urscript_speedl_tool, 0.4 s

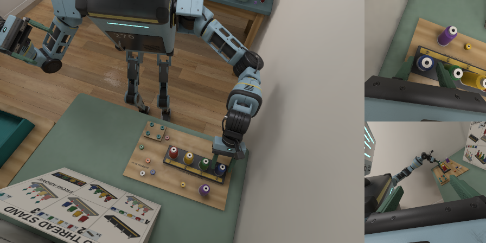R -459 463 523, 93 11 -34, -36 36 -86, 110. L 192 712 181, -11 85 -52, -98 0 20, 54. Base. Camera 778, 5 88 47, 100 -6 0

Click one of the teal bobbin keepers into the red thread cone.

speedl(in_tool([0.000, 0.000, 0.000, 0.00, 0.00, 0.00]), a=5) # right
rq_move(0) # right
speedl(in_tool([0.038, 0.038, -0.091, -0.02, 0.00, 0.04]), a=5) # left
rq_move(131) # left
set_base([0.000, 0.000, 0.000])
